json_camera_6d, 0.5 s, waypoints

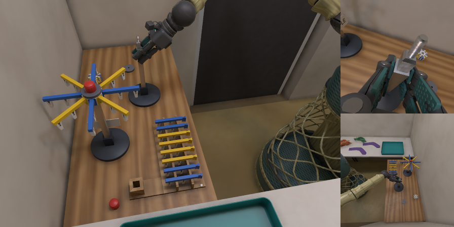R -121 -230 918, -73 53 43, -17 -75 64, 19. Base. Camera 1497, 0 -65 -76
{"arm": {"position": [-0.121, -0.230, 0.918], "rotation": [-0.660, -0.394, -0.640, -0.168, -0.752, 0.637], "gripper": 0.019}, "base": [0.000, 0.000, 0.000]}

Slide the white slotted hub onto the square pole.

{"arm": {"position": [-0.120, -0.231, 0.916], "rotation": [-0.661, -0.394, -0.639, -0.168, -0.752, 0.638], "gripper": 0.046}, "base": [0.000, 0.000, 0.000]}
